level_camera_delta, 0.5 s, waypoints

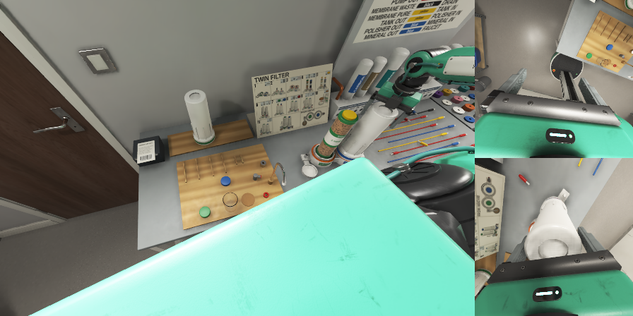R 530 486 499, 0 100 0, 76 0 -65, 97. L -420 201 117, 0 100 0, 90 0 43, 110. Base. Head -25 57. Camera 751, 0 84 55, 100 0 0

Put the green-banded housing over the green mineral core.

R482439493500508500500 L500500500 B500500500 E500500
